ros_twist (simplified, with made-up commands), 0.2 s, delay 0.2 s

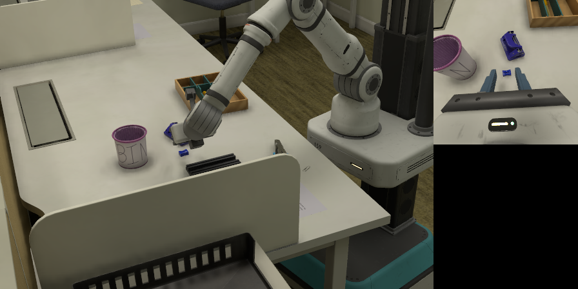R 577 -156 66, -19 -74 -64, -97 25 0, 41. Base. Camera 1335 1058 870, -50 -70 -50, -80 60 -5

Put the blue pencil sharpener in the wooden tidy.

twist: {linear: {x: -0.016, y: -0.065, z: -0.098}, angular: {x: 0.00, y: -0.01, z: 0.13}}
gripper: {position: 0.041}
cmd_vel: {linear: {x: 0.000, y: 0.000}, angular: {z: 0.00}}
